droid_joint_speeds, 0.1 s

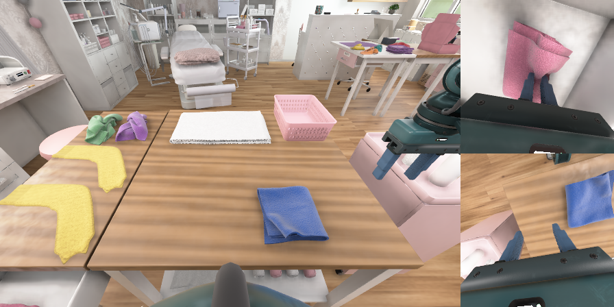R joints 78 73 -60 112 -87 109 -141, 392 -359 990, 0 0 -100, 1 100 0, 60. L joints 63 106 -118 100 88 -35 -7, 153 576 686, 0 0 -100, 0 100 0, 14. Torso joints 341. Base. Head 0 40. Camera 114 0 1279, 77 0 -64, 0 -100 0

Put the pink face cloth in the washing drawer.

[0.00, 0.00, 0.00, 0.00, 0.00, 0.00, 0.00, 0.45, 0.01, -0.06, -0.05, -0.08, 0.13, 0.03, -0.07, 0.94, 0.000, 0.000, 0.000, 0.00, 0.00, 0.00]
